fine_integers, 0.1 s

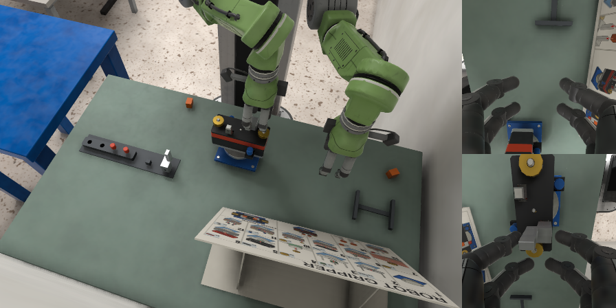R 387 131 961, 4 2 -100, -100 -1 -4, 39, tips 19 -28 147, 18 27 147, -18 15 143, -18 -14 144. L 435 323 950, 0 0 -100, 100 0 0, 48, tips 18 32 147, 18 -32 147, -18 -32 147, -18 32 147. Base. Camera 834 206 1603, -46 -15 -88, -30 95 -1
38666,13072,96122,-21988,21773,-230,3924,1861,-2790,14684,1842,2734,14694,-1842,1479,14315,-1842,-1414,14371,43539,32250,94966,22169,22257,40,4794,1816,3201,14689,1842,-3192,14671,-1842,-3179,14667,-1842,3164,14654,0,0,0

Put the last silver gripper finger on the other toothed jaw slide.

38808,12518,96217,-22010,21794,-224,5787,1861,-3658,14680,1842,3620,14689,-1842,3425,14671,-1842,-3464,14627,44588,29556,94975,22171,22260,51,4812,1816,3211,14687,1842,-3205,14666,-1842,-3183,14663,-1842,3181,14651,-10,-6,-1
